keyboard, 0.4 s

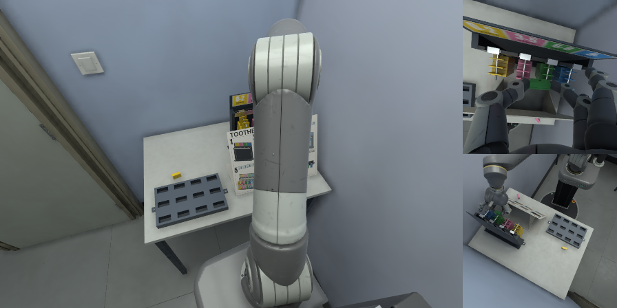R 176 511 761, 0 95 30, 91 -13 40, 36, tips 0 -31 175, 30 94 176, 0 29 177, -30 97 176. Base. Head -23 49. Camera 819, 0 75 66, 100 0 0

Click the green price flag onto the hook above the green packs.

> d42 f67 s32 i1 e3 x15
